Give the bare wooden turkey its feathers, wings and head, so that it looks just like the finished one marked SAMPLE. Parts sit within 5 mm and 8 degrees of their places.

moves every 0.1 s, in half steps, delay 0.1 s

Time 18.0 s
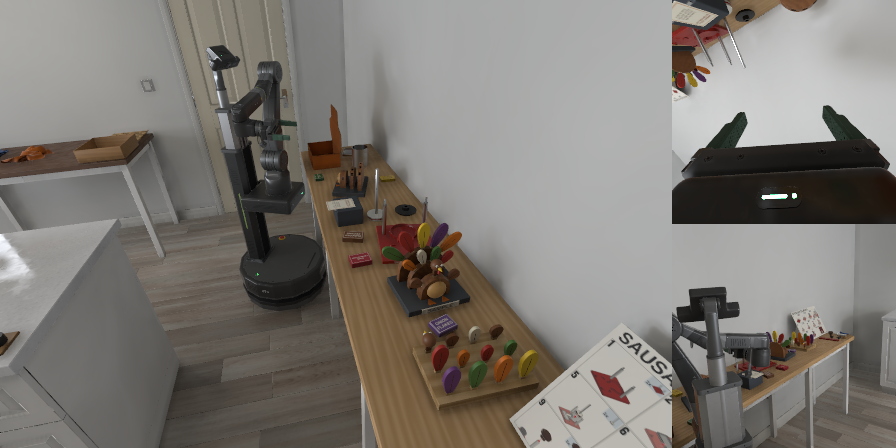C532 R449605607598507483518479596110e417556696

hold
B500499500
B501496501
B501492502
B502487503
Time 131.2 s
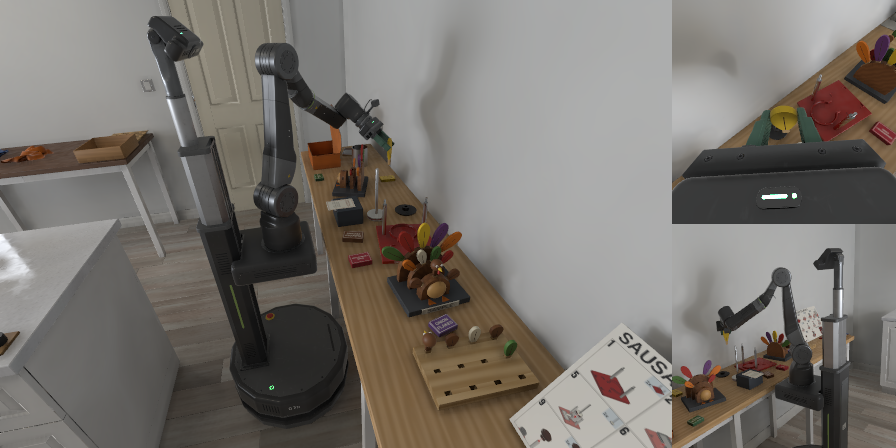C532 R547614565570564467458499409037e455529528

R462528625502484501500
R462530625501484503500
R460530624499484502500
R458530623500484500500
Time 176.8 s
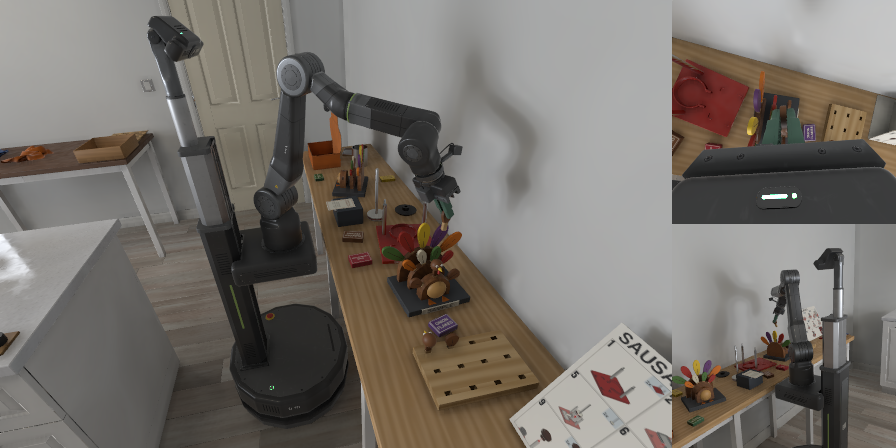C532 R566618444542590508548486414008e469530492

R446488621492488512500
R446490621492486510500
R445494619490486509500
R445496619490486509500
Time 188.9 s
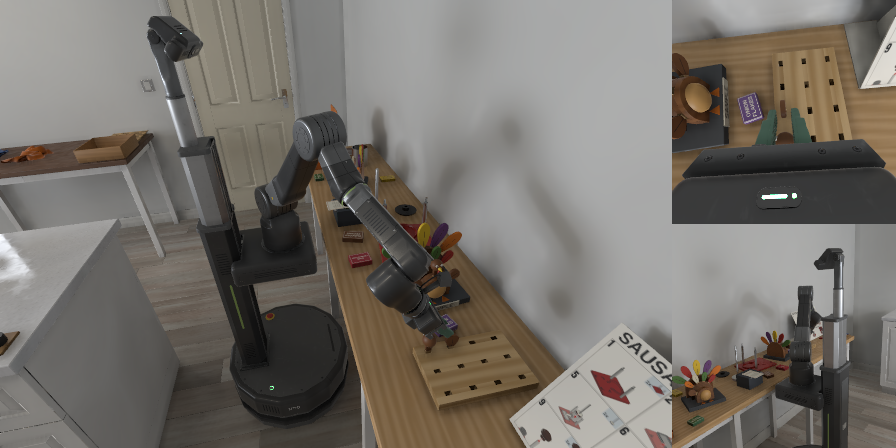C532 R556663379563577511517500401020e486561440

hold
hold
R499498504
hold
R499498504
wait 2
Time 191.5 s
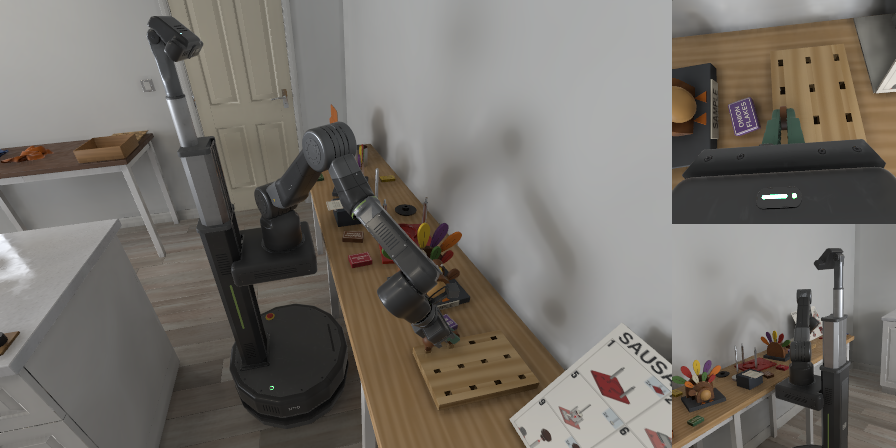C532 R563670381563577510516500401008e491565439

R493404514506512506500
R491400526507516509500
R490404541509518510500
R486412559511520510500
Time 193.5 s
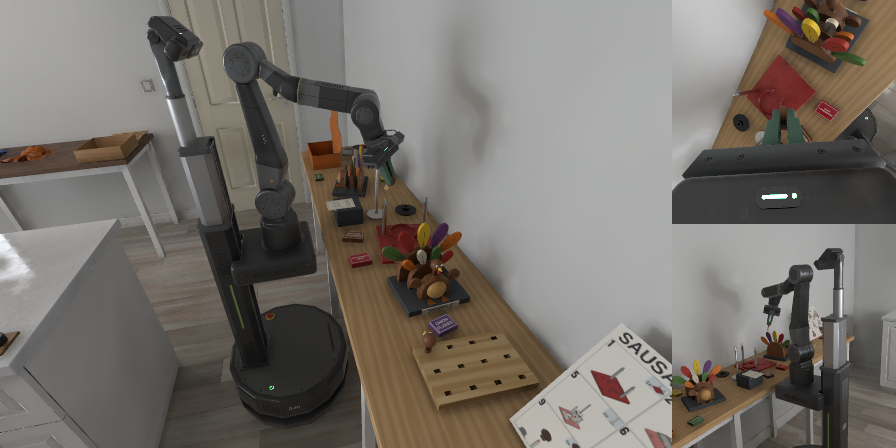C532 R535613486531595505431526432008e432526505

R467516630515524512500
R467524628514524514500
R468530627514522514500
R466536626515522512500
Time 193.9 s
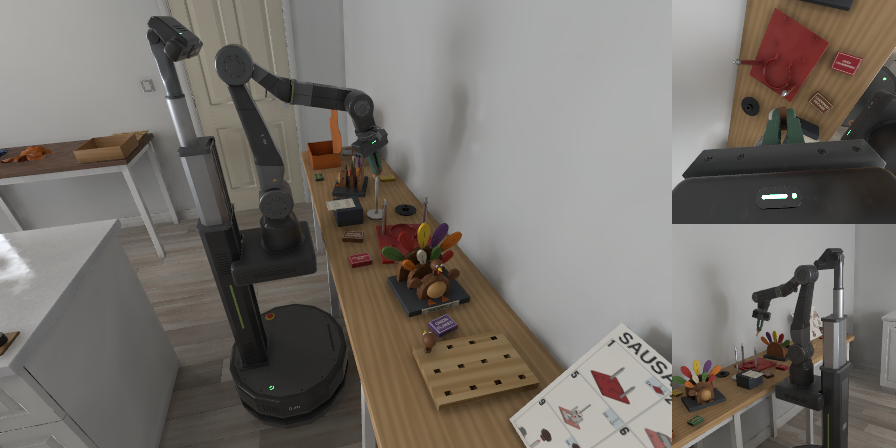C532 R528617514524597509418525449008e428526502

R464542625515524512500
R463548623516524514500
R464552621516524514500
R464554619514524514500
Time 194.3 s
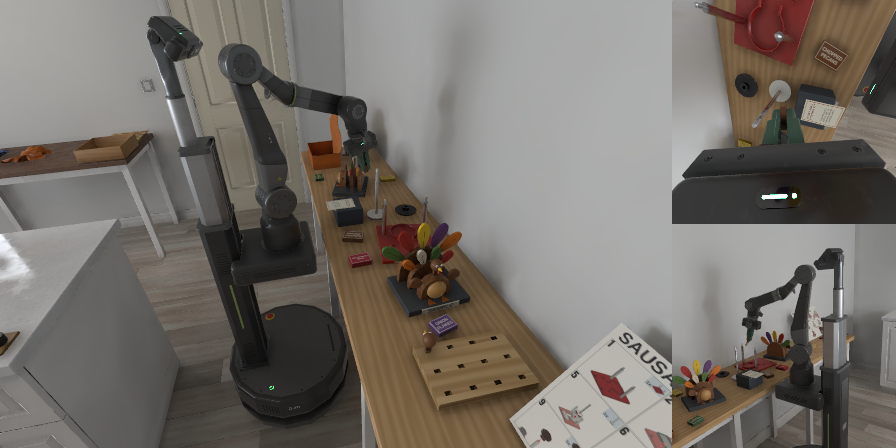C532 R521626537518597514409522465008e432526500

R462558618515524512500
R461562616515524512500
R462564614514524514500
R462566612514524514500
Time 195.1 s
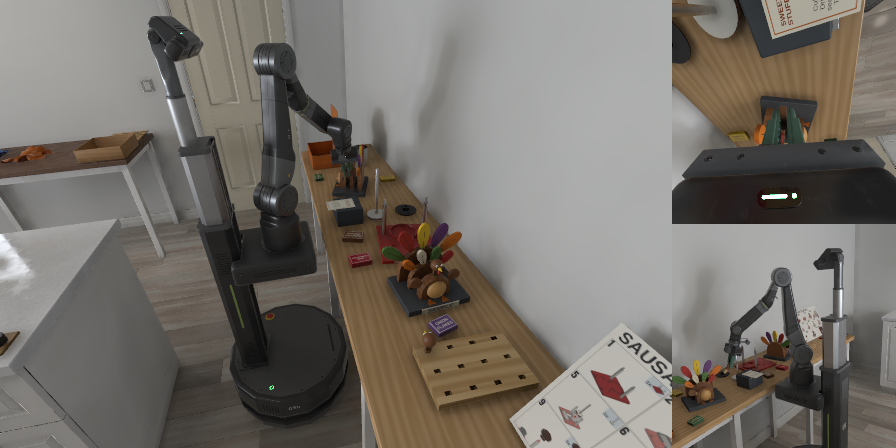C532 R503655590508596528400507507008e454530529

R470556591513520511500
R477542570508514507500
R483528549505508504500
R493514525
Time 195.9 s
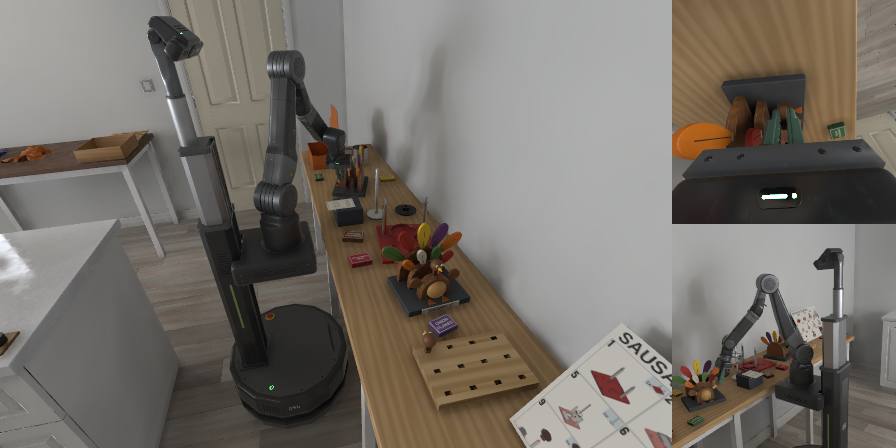C532 R498665607506594533402500518008e458535545

hold
R499498496
R500498494
hold
hold
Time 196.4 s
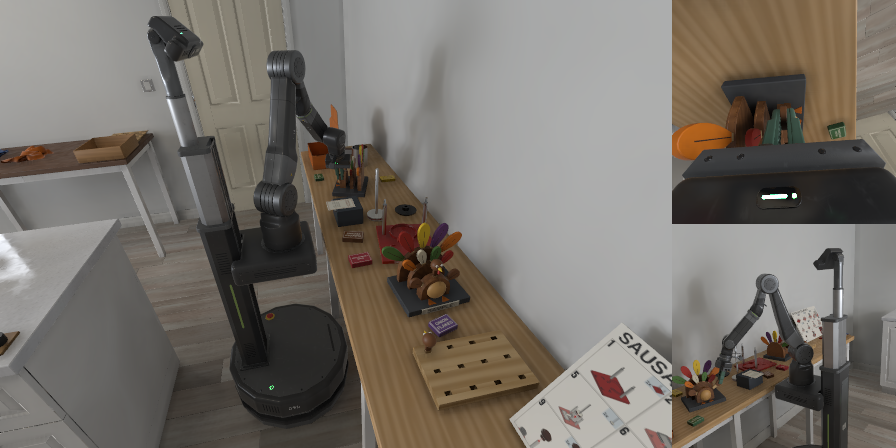C532 R498665606506594533402500518008e458535545

R501500498
hold
R500500500
R501502503
R502504505
R502504505
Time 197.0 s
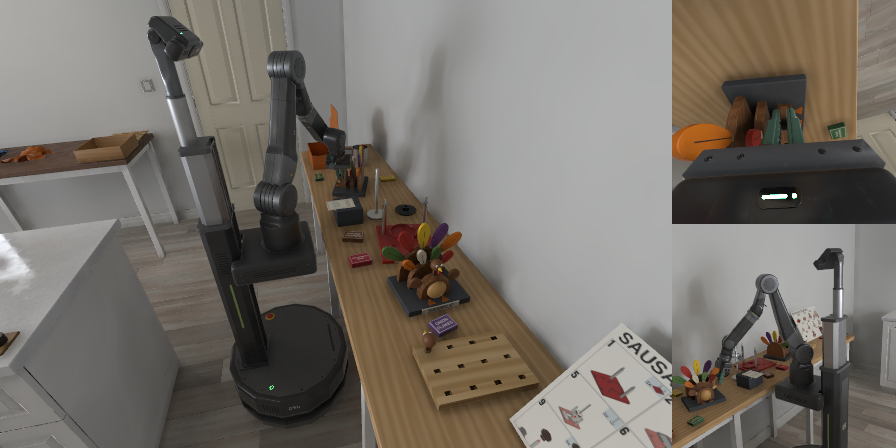C532 R498665607506594533402500518008e458536546

R502504507
R502504507
R502504507
R502504507
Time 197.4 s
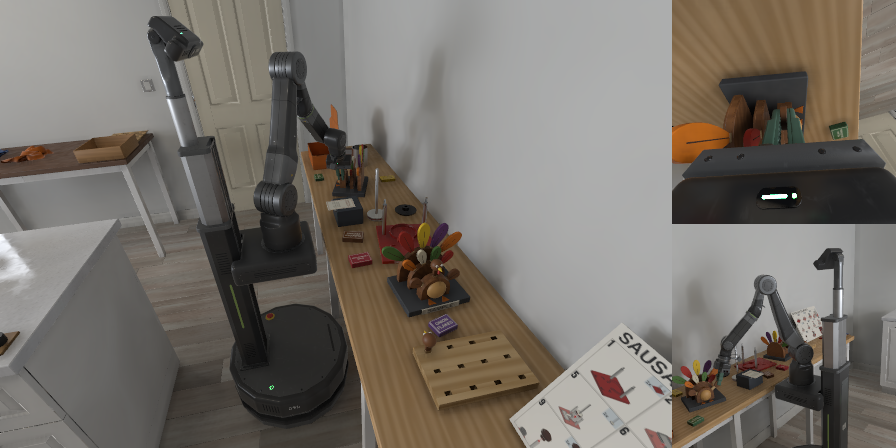C532 R499666609506594533402500518008e459536547

R501506509
R501506509
R502504507
R502504507
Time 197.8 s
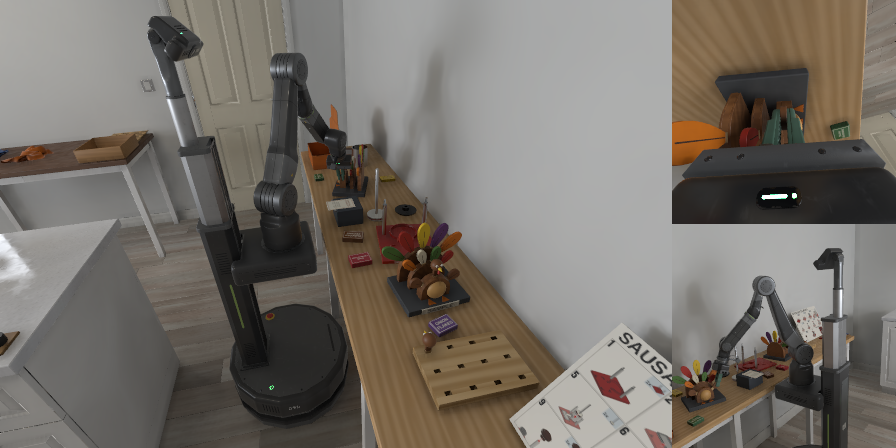C532 R499668611506594533402500518008e460538550

R502504507
R502504505
hold
R501498498
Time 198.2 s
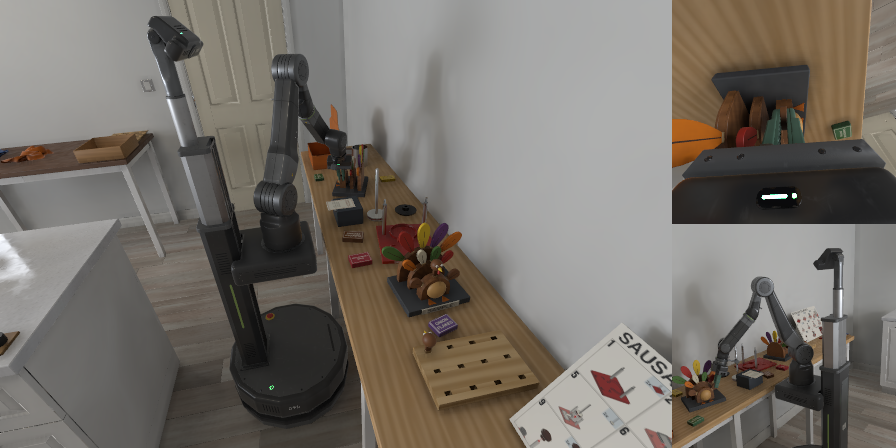C532 R499669612506594533402500518008e460538551

hold
hold
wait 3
R499500497502500501512
hold
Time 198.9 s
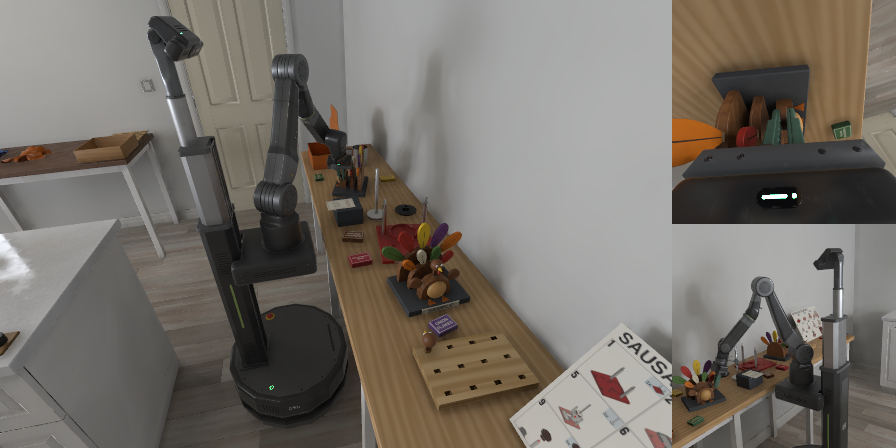C532 R499669612506594533402500518008e460538551

hold
hold
hold
hold
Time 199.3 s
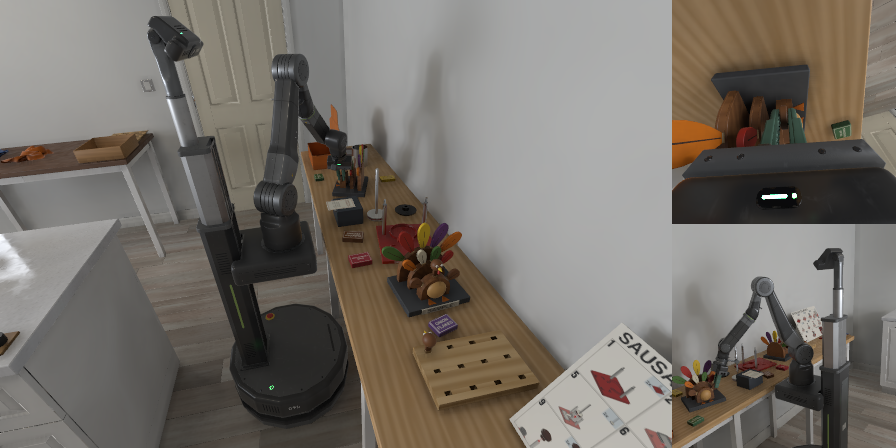C532 R499669612506594534402500518020e460538551

R500488494
R498464487
R497448467498500499500
R494448439494498500500
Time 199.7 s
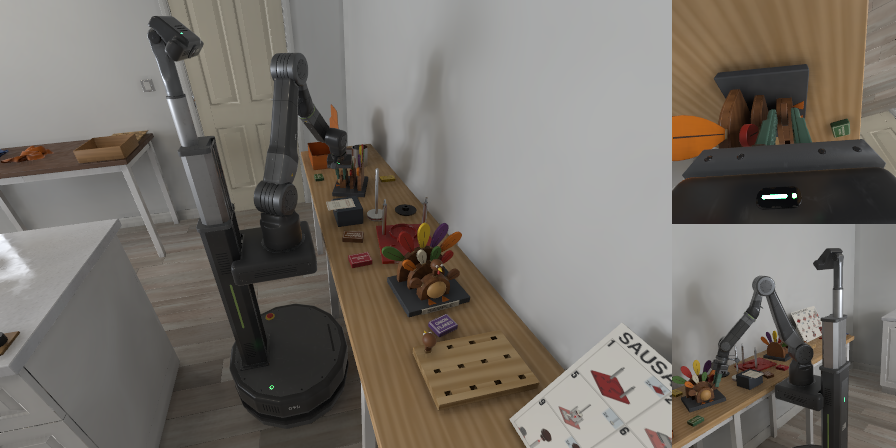C532 R499665611506594534402500518020e459536548

R495452413489498500500
R496456392487496500500
R497458378485494499500
R496460373485494501500
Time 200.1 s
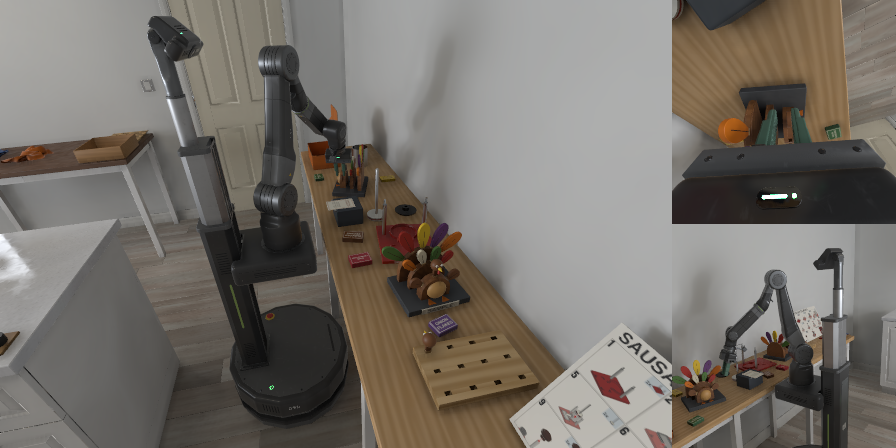C532 R498653590505596527401501515020e451528525

R496464373485496501500
R497466372483496500500
R499466370483494500500
R501470371483494500500
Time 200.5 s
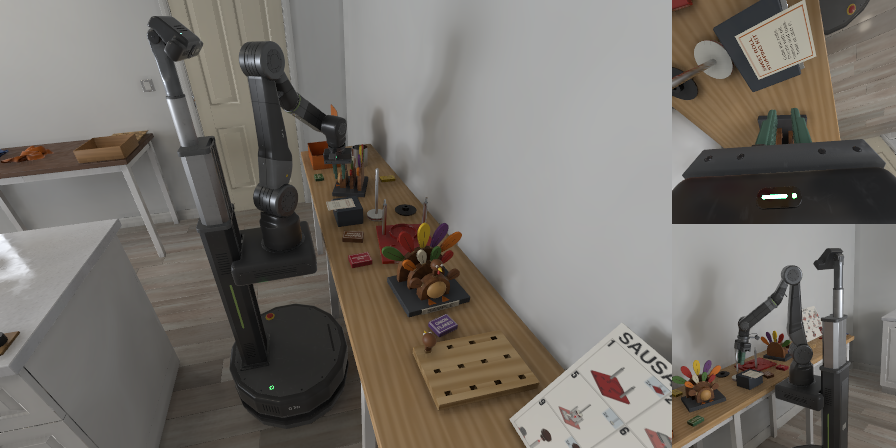C532 R497645563504599516401502512020e441526506

R506474370483496500500
R507476371483496500500
R510478370483494500500
R514482369484494498500
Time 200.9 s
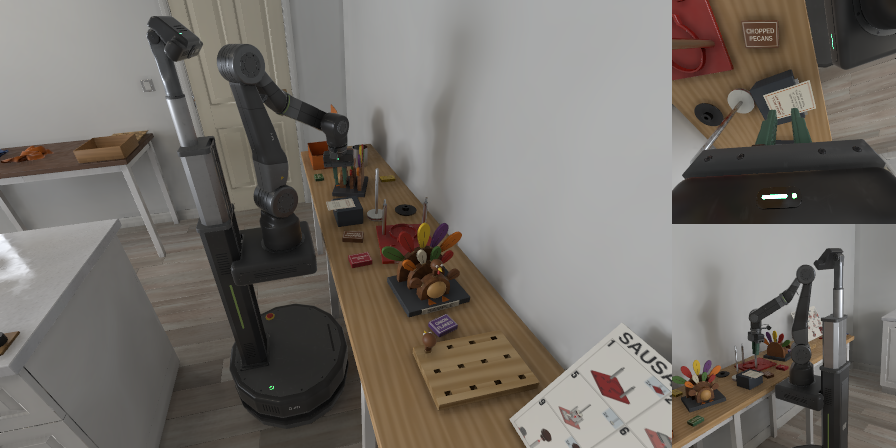C532 R498640534503600505400503507020e429527496

R517486368482496498500
R519490369481496500500
R521492369483494500500
R525494371483494500500
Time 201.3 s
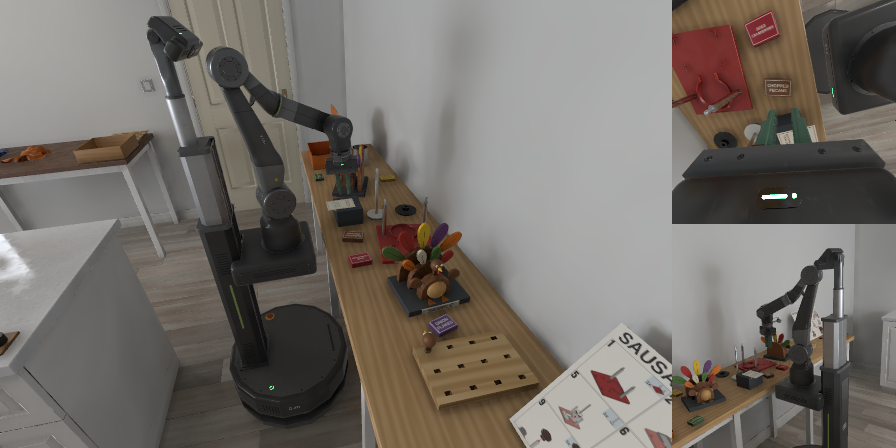C532 R502637506504600494400504503020e423527500

R527498370481496500500
R532502369481496500500
R533506370483494500500
R537508371483494500500
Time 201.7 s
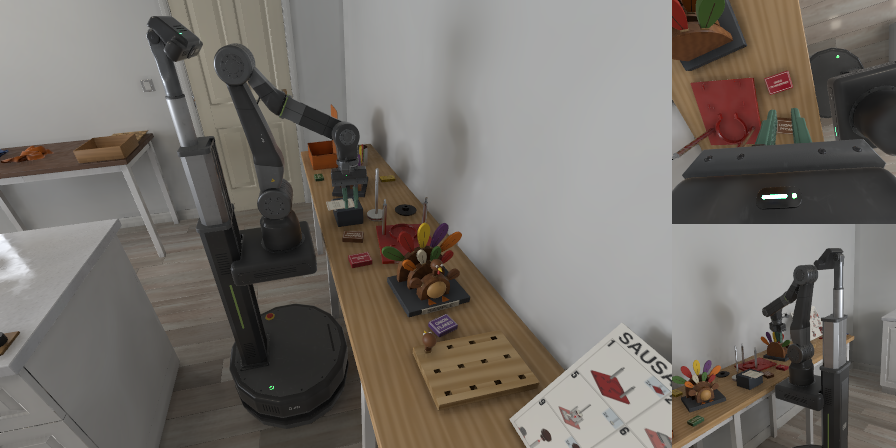C532 R507636478504599483400504499020e434526505

R540512374481494500500
R544514376481494500500
R546518376483494500500
R548522377484496498500
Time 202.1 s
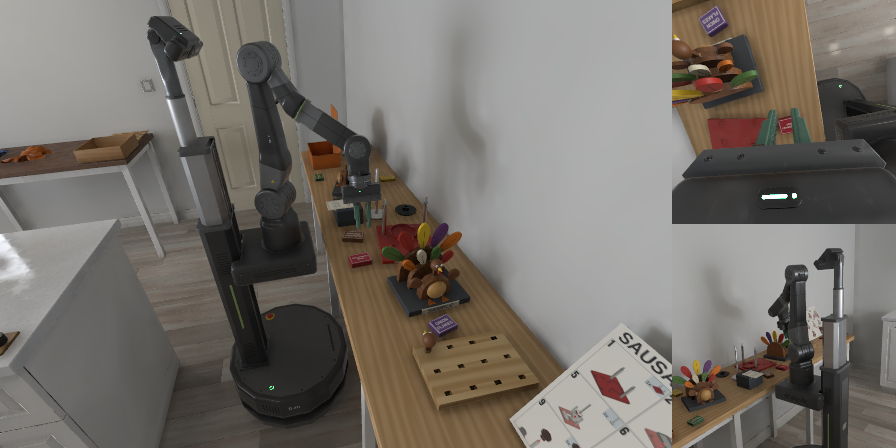C532 R516639450505596472400503494020e453527501

R552524378484496498500
R553526381483494500500
R554528383483494500500
R556530384484494498500
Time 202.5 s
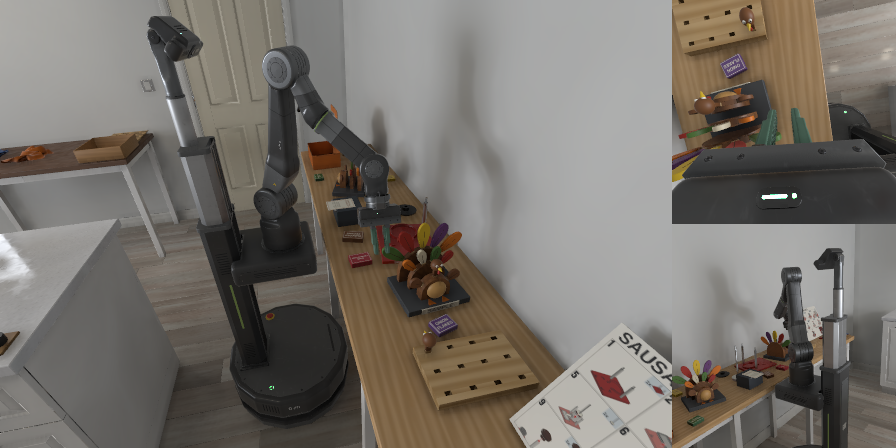C532 R527645424505592462400502491020e471532488

R555532386484494498500
R555534386484494498500
R552534389484494498500
R544536399484496498500
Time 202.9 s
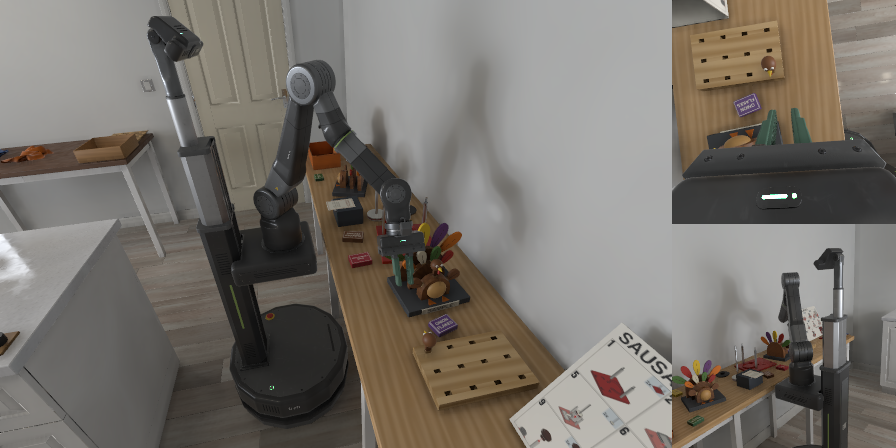C532 R537651402507588454401501487020e483539477

R535534419487496500500
R525530441492496499500
R515520463494498498500
R507508486
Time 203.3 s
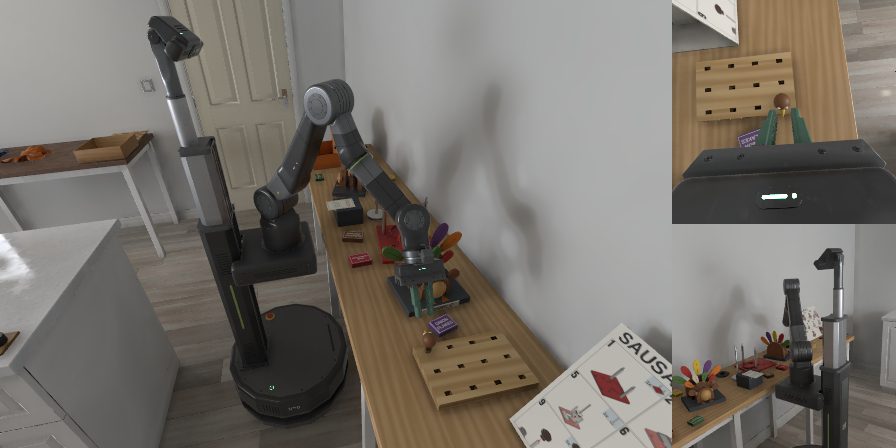C532 R545659383509584447401500484020e494549464

hold
hold
hold
R498500499
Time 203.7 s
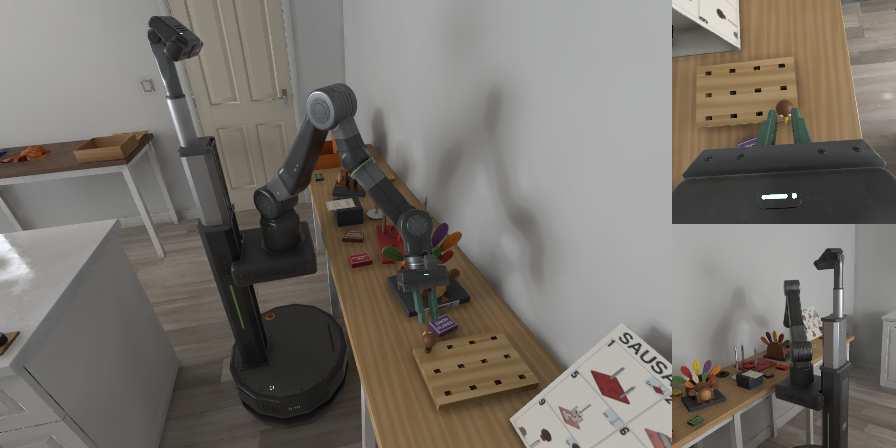C532 R546660382509584446401500484020e494550464

hold
R497500503
hold
hold
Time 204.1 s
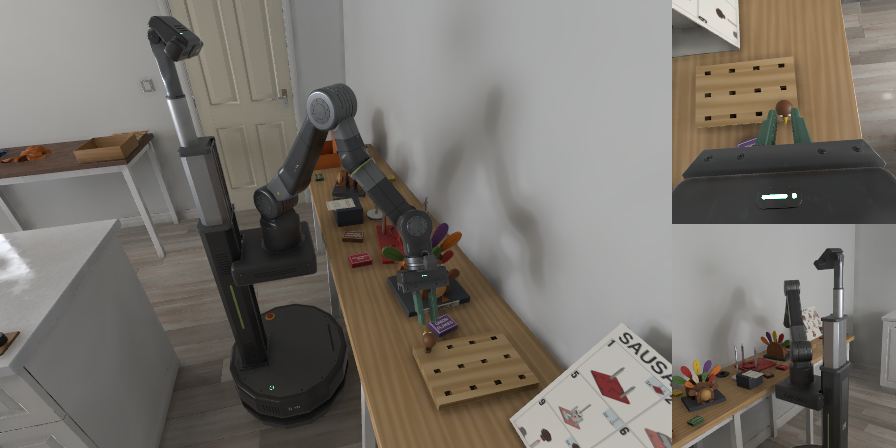C532 R546660382509584446401500484020e494550464

hold
R497498501500500500525
hold
hold
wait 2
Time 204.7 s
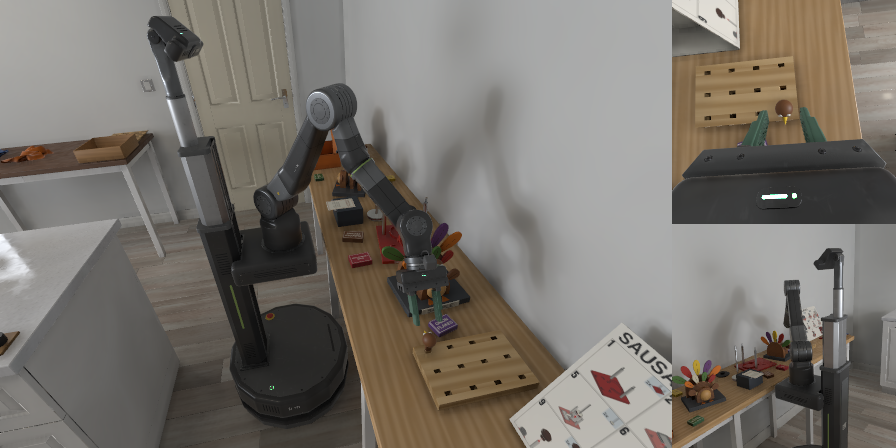C532 R546660382509584446401500484045e494550464

hold
R498506499498500499500
R501522492
R501538485
R502544484
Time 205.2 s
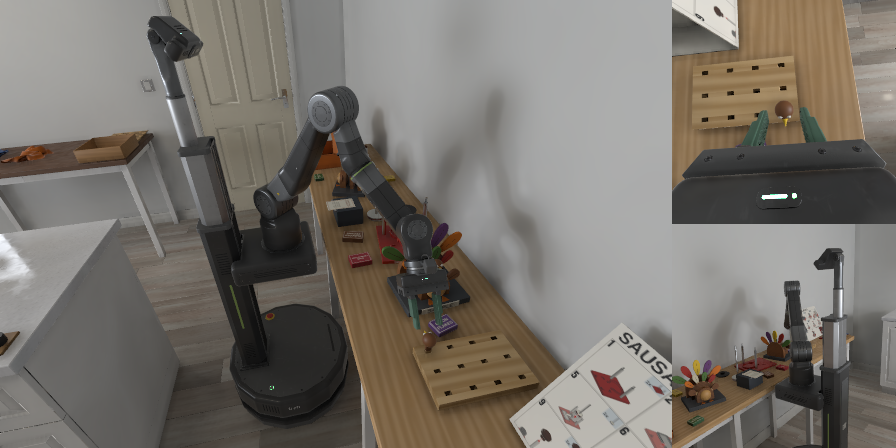C532 R546665380509583445401500484045e496553461

R501540485498498499500
R500530487
R501520492
R499508497
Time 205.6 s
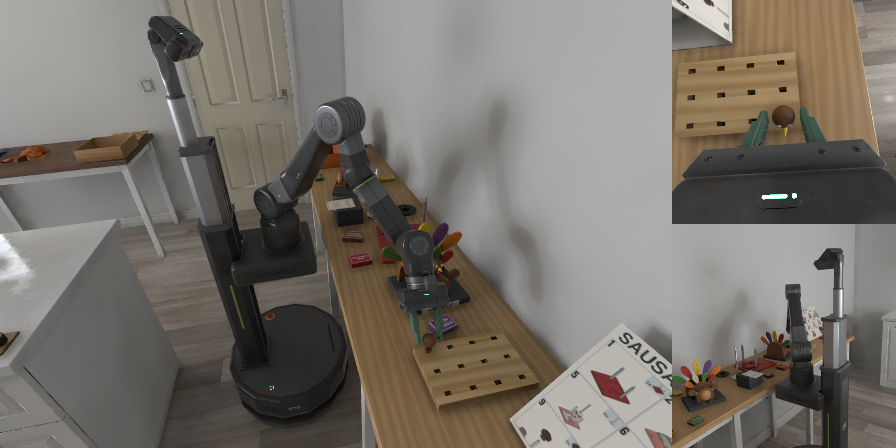C532 R546672377509583445401500483045e499557456

hold
R497498501
hold
R499498502500500500460
R499498502500500500460
R497498501500500500460
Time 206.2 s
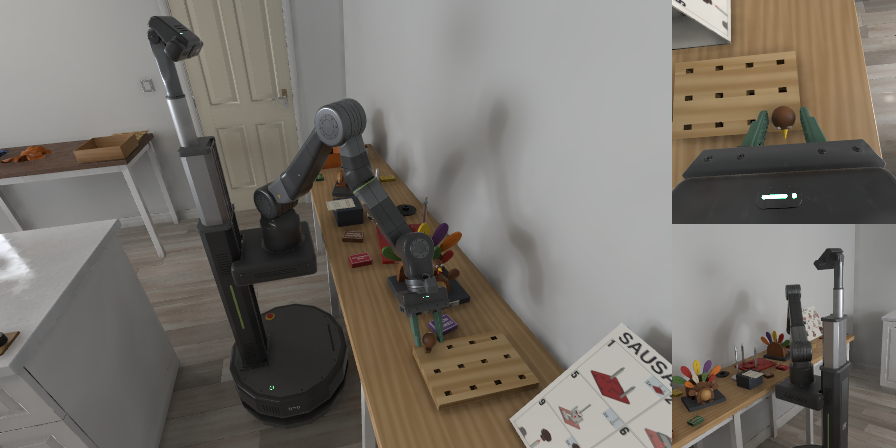C532 R546672377509583445401500483045e499558456

R497498501
R497498501500500500463
hold
R499486502
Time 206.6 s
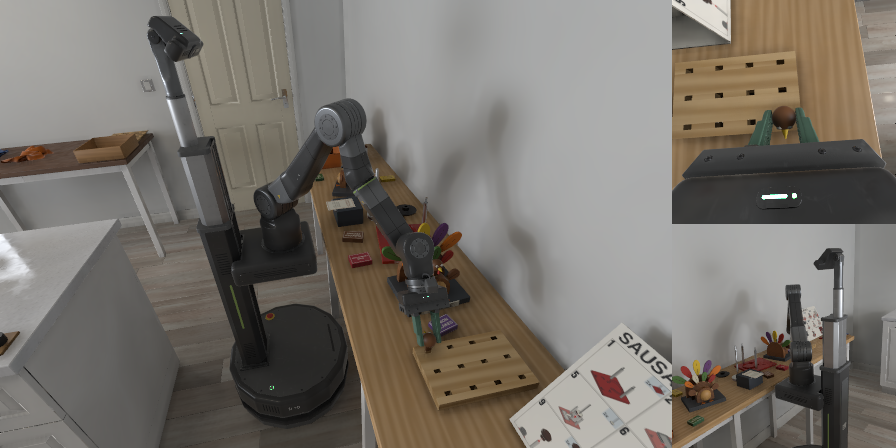C532 R546673377509583445401500483032e499558456

R499462502
R499436504500498500500
R497412509500494500500
R496398518500490500500
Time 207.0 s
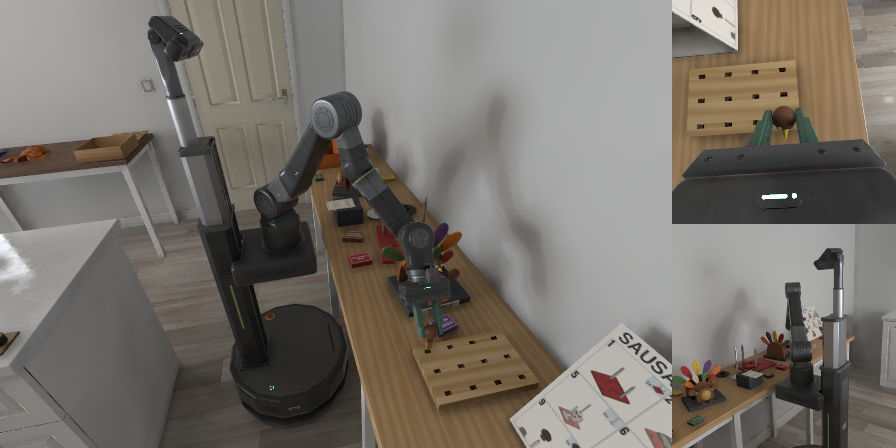C532 R546660377511583445402500481032e494551461

R494392530500488500500
R491398543500486500500
R486412557500486500500
R485430567500488500500
